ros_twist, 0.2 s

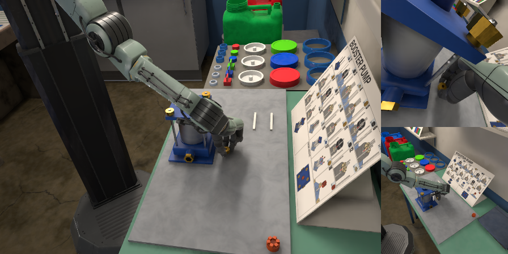R 515 349 835, 0 0 -100, -50 86 0, 16, tips 19 39 148, 31 75 151, 8 73 149, -14 50 70. Base. Camera 1186 -53 1548, -73 31 -61, 48 87 -13

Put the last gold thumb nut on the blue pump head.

twist: {linear: {x: 0.000, y: -0.001, z: 0.093}, angular: {x: 0.00, y: 0.00, z: 0.00}}
gripper: {position: 0.001}
thumb: {thumb_x: 0.000, thumb_y: 0.000, thumb_z: 0.000}
index: {index_x: 0.000, index_y: 0.000, index_z: 0.000}
middle: {middle_x: 0.000, middle_y: 0.000, middle_z: 0.000}
ring: {ring_x: 0.000, ring_y: 0.002, ring_z: -0.005}
cmd_vel: {linear: {x: 0.000, y: 0.000}, angular: {z: 0.00}}
